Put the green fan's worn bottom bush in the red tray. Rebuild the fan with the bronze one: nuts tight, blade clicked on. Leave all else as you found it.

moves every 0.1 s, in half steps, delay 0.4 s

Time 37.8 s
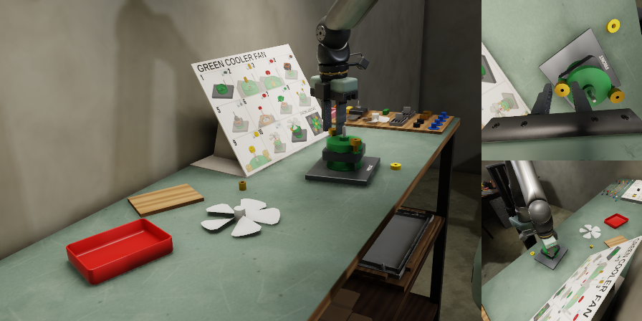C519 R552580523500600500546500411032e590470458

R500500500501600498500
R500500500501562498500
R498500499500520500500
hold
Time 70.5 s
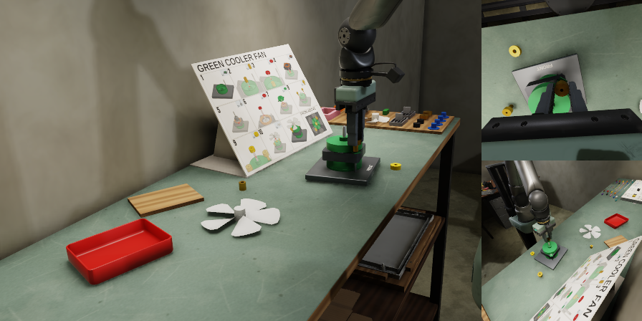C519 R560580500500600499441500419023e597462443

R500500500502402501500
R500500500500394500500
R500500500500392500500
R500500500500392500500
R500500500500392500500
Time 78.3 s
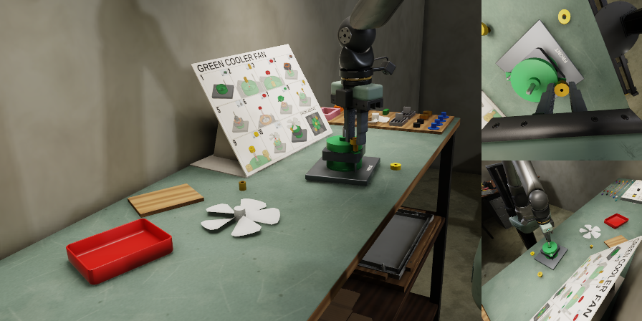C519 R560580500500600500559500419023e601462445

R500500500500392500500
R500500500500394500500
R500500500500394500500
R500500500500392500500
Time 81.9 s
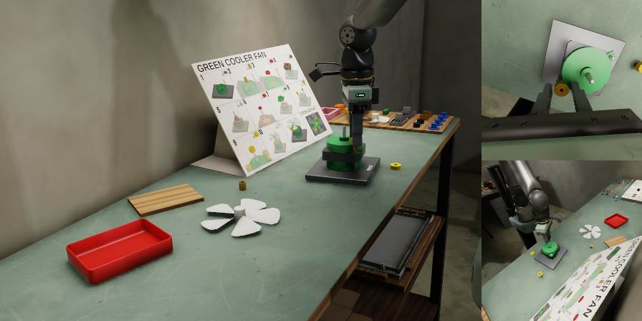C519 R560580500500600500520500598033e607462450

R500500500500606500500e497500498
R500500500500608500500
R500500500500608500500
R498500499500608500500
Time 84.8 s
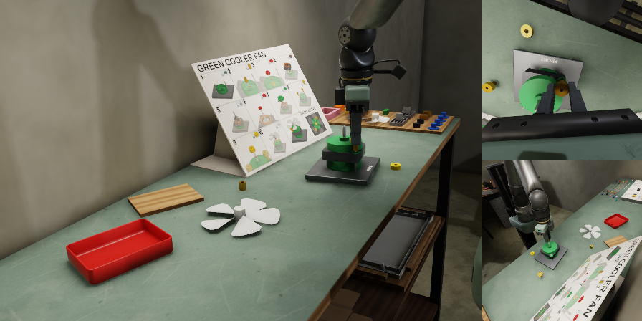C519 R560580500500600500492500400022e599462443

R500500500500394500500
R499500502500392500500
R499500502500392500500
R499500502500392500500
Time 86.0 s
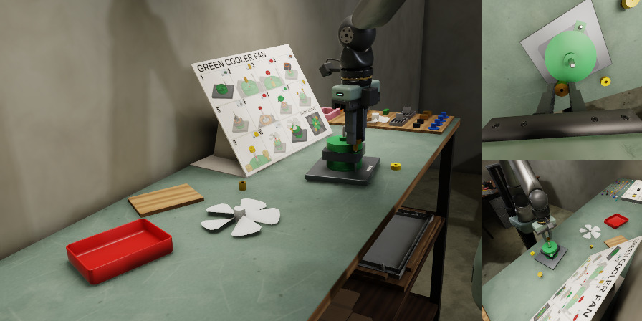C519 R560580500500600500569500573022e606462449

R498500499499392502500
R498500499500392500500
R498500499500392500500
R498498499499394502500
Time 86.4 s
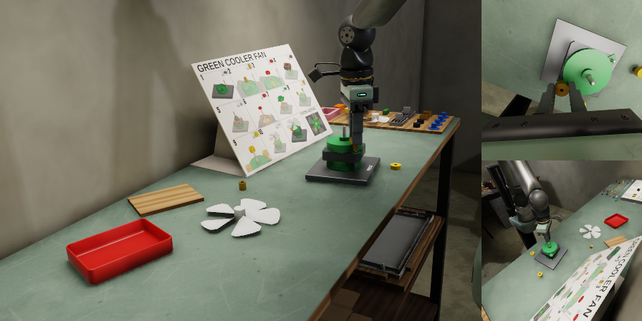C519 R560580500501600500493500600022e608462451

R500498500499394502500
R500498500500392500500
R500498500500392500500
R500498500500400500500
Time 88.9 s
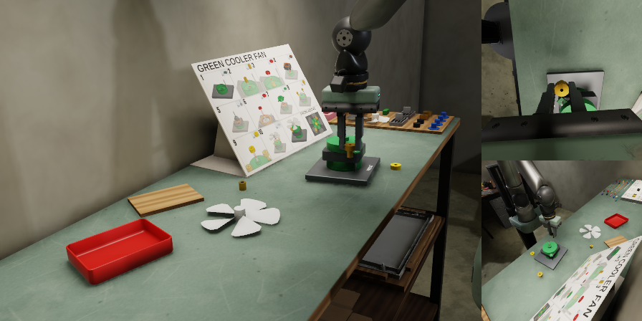C519 R554582489500600500411500546022e609462450

R492530481500562500500
R496522489500548500500
R498516496499530502500
R498510499499516502500
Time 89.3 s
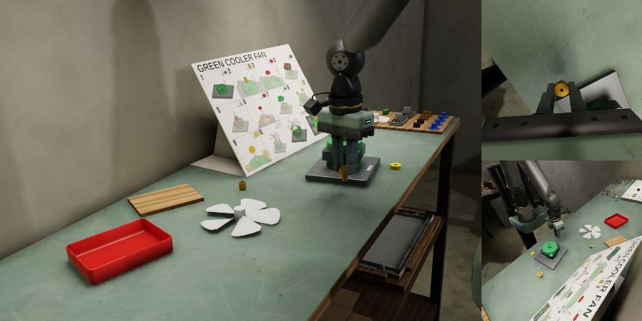C519 R550591481500600500444500583022e601464452

hold
hold
hold
R500500500500500500540
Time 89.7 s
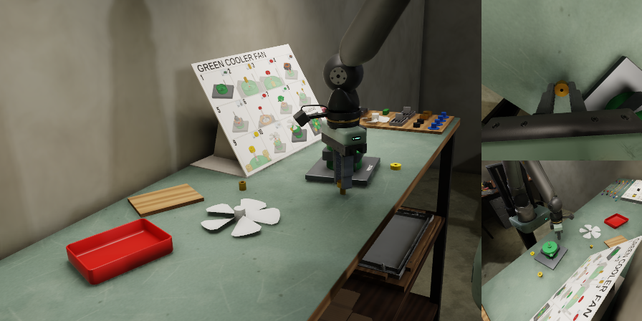C519 R548597478500600500477500597022e596466452

R500498500500500500540
R500498500500500500540
R500494500500500500540
R500482500500500500534
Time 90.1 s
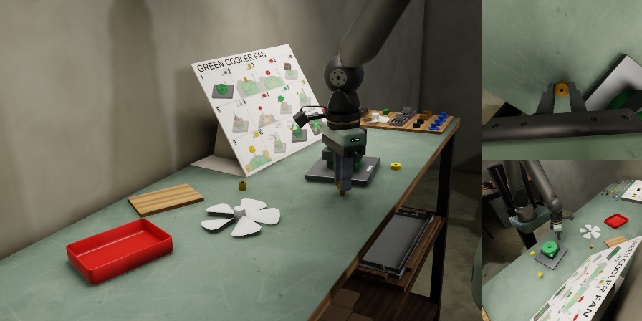C519 R548597478500600500480500598022e596466452

R502464501500502500500
R502438507500510500500
R504418515500518500500
R508412533500526500500
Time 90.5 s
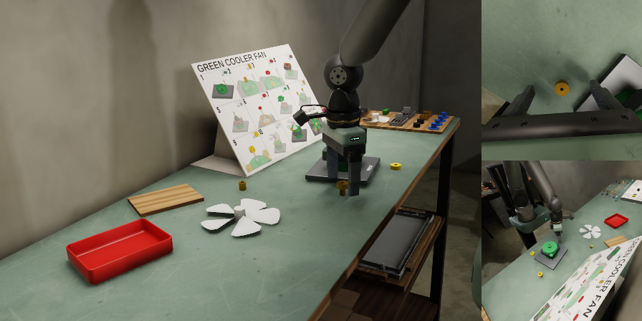C519 R548596478500600500480500598098e596465452

R513418552500530500500
R518438573500534500500
R520460590500538500500
R521486596498538499500
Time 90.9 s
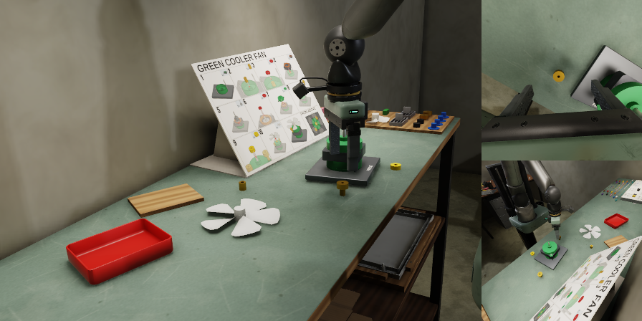C519 R549581480500600500490500599098e603461445

R523502590500538497500
R517510570501538498500
R511510546502536501500
R506506522502522501500
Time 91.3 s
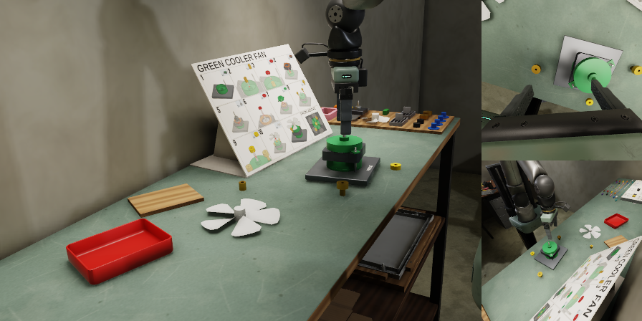C519 R553569498499600500517500599098e608460443

R502502507500508500500
hold
hold
R500516500e502504511
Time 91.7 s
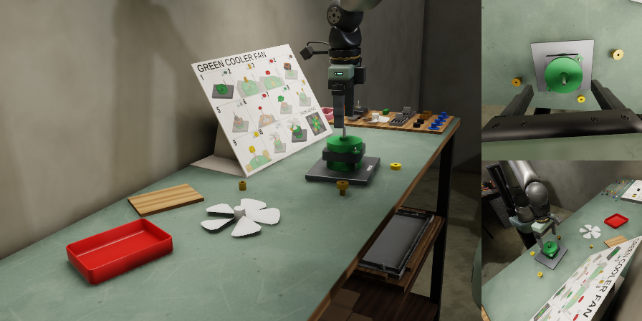C519 R556571511500600500543500590098e605463452

R500534500
R500550503
R500556500
R500548500
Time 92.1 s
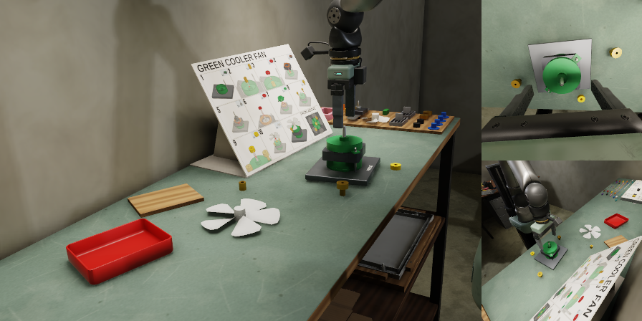C519 R556571511500600500544500590098e605463452

R500534500
R501518498
hold
hold
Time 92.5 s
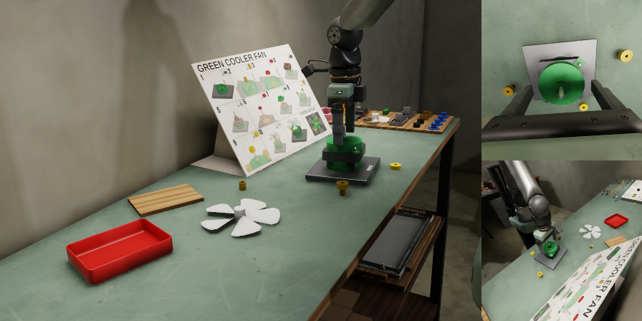C519 R556582511500600499544500590098e602466457

hold
R500500500500500500460
R500500500500500500460
R500500500500500500460
R500500500500500500490
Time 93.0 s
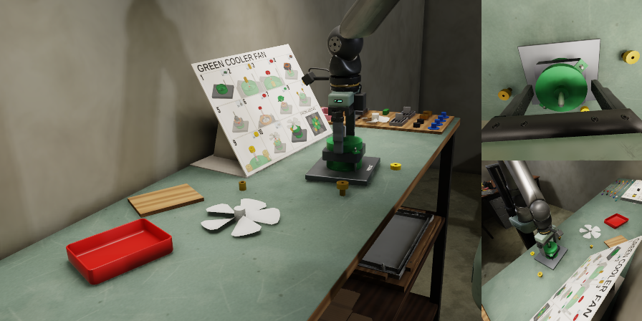C519 R556585511500600500544500590098e601467460

R500496500500500500490
R500484500500500500490
R500470500
R500452500
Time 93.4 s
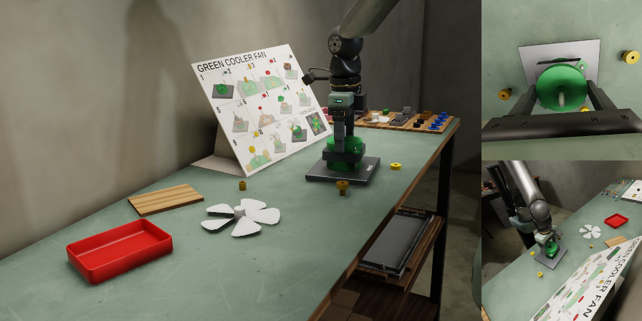C519 R556585511500600500544500590081e601467460

R500440500
R500436503
R504442505
R520460517
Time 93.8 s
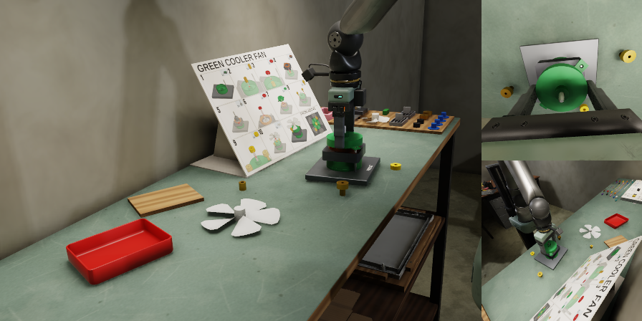C519 R556582511500600500544500590081e602466458

R536480532
R553504550
R565524564
R570538567
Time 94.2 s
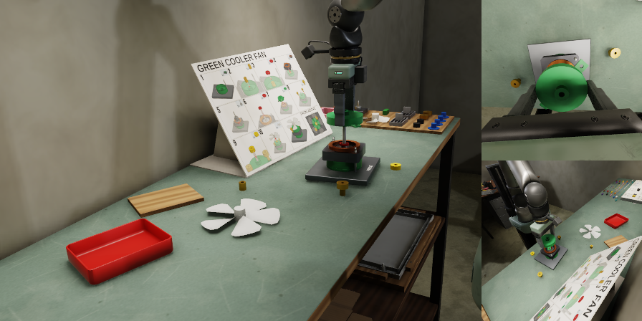C519 R557569512500600500544500590081e606463452

R569546564
R568554563
R564560561
R562566557
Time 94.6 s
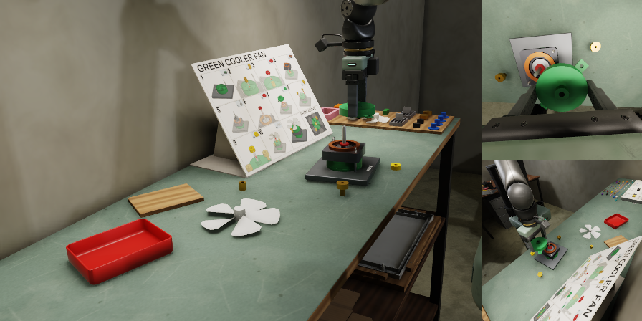C519 R568569522500600499544501590081e608464456

R558568553
R548570543
R535568534
R520554517
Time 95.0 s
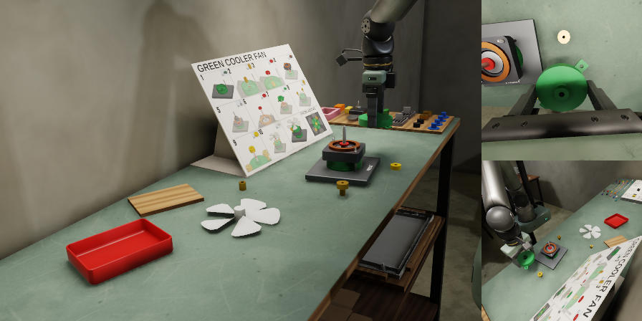C519 R583581536500600499544501590081e610469468

R506534505
R500516500
hold
R500500500
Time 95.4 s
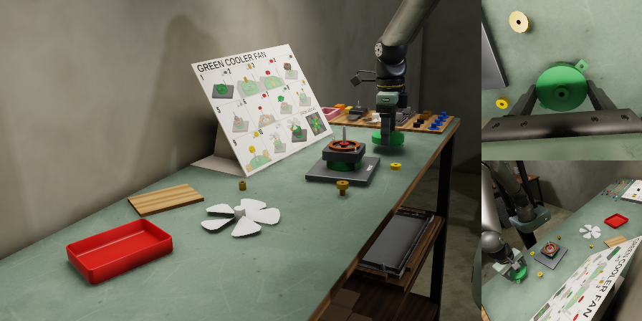C519 R593596546500600499544501590081e611478481

hold
R500500500500500500517
hold
hold
hold
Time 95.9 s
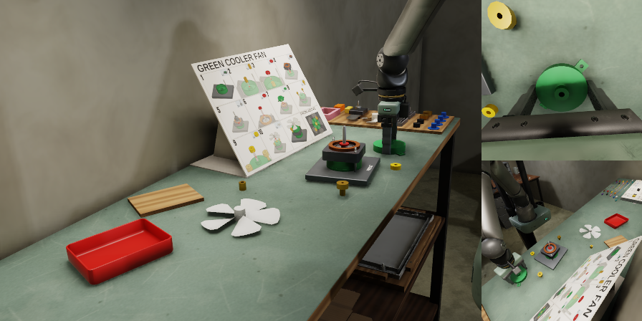C519 R594601547500600500544500590081e611480483

R500498500
R500484500
R500466500
R497448498
R490436493
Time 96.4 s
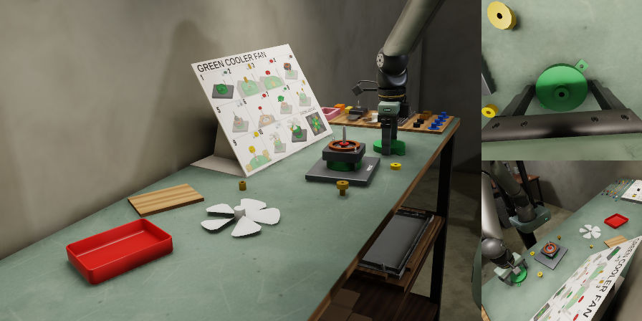C519 R594601547500600500544500590098e611480483

R475430476
R459432462
R447440450
R440450443
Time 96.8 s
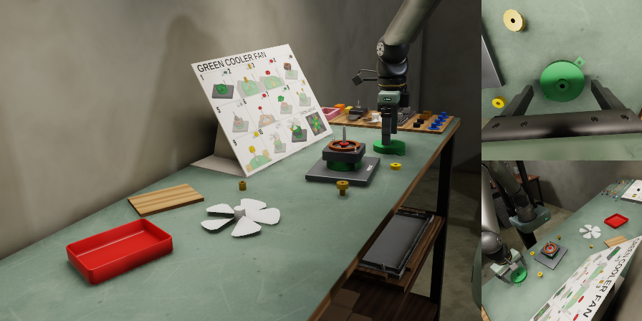C519 R594592546500600500544500590098e612477480

R436458439
R432464437
R431470438
R432474437
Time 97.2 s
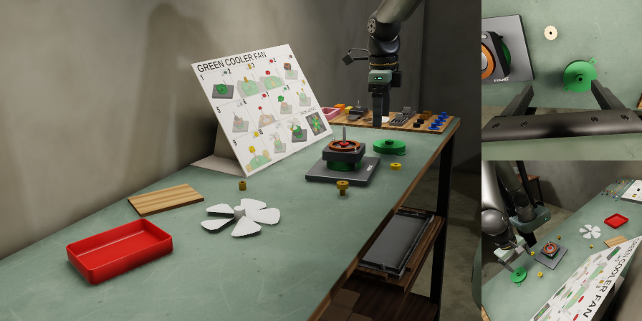C519 R584578537500600500544500590098e611469468

R436478439
R442482444
R454488458
R467494470
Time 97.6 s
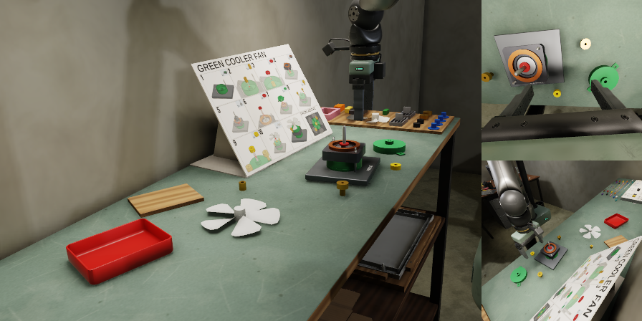C519 R569570523500600500544500590098e608465458

R484498485
hold
hold
hold
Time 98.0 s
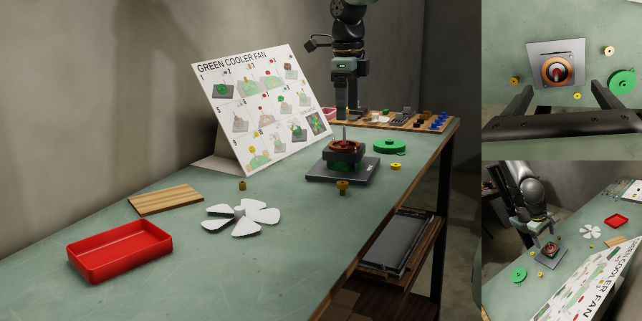C519 R558567512500600500544500590098e606463451

R500510500500500500460
R500520500500500500460
R500524500500500500460
R500524500500500500460
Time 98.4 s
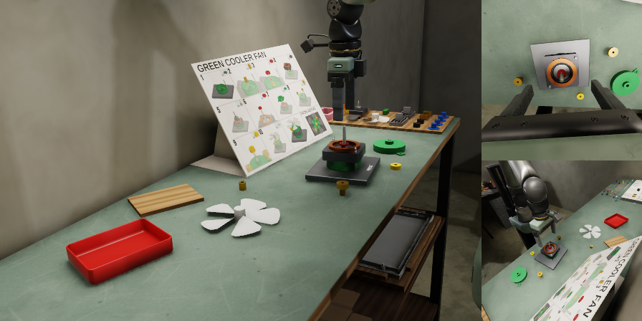C519 R556567511500600500544500590098e606463450

R500524500500500500468
R500524500
R500524500
R500522500
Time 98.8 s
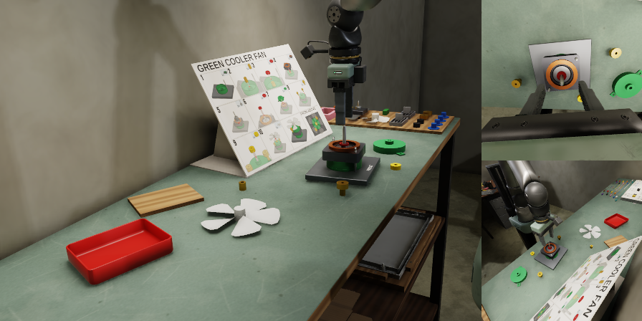C519 R556571511500600500544500590041e605463452

R500522500
R501520498
R500512500
hold
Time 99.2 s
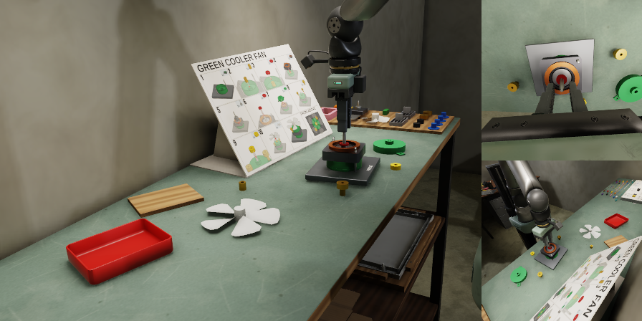C519 R556576511500600500544500590024e603465454

hold
R500500500500500500476
hold
hold
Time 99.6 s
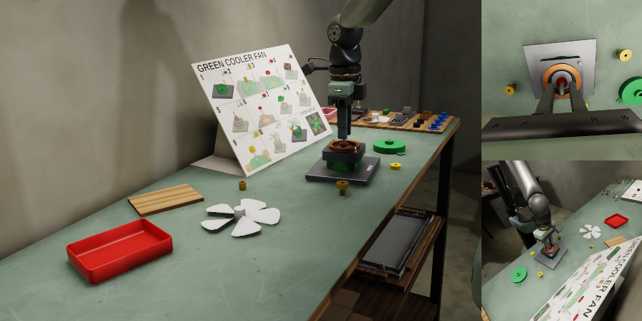C519 R556580511500600500544500590024e602465456

hold
R500498500
R500488500
R500472500
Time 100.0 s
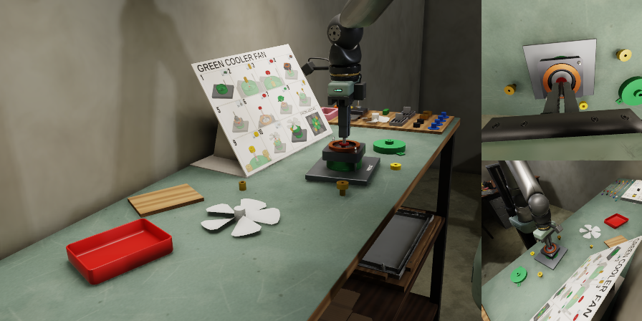C519 R556580511500600500544500590007e602465456

R500454500
R500442500
R503446502
R507458508
R522476521
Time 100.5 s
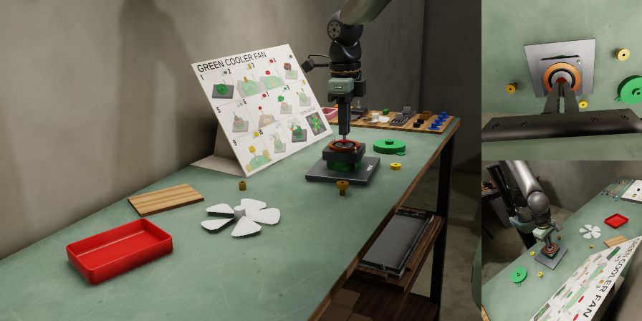C519 R556577511500600500544500590007e603465455

R538490536
R554506551
R566516562e515508534
R570522567e516512542
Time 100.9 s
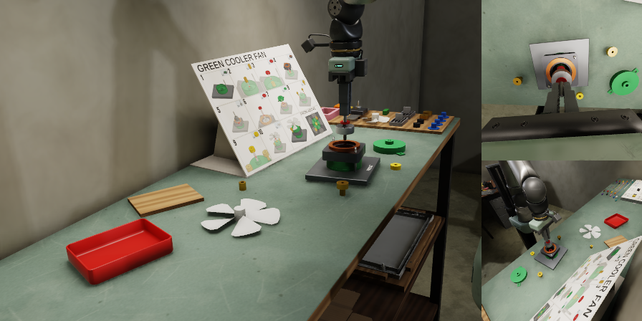C519 R557566512500600500544500590007e606462450

R571526568
R571530566
R571532566
R564530561
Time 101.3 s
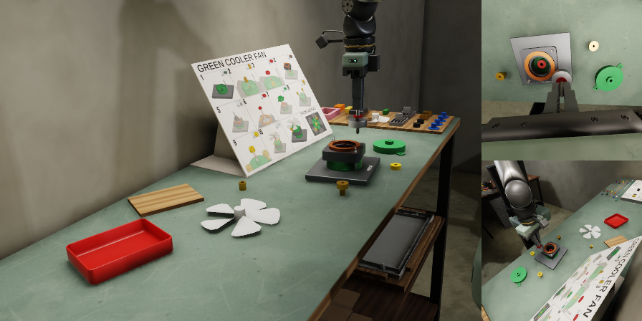C519 R568566522500600499544501590007e609463455

R555528554
R541522538
R526516525
R513508512
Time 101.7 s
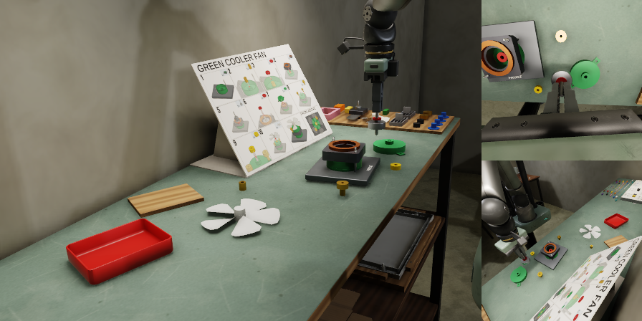C519 R584573537500600499544501590007e611468465

hold
hold
hold
hold
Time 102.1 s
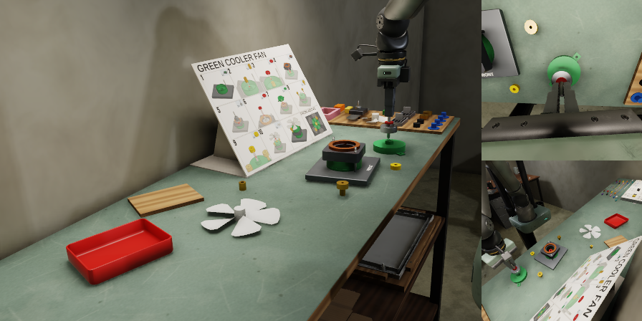C519 R593578546500600500544501590007e613471473

hold
R500502500
R500504500
R500508500
R500508500
R500508500
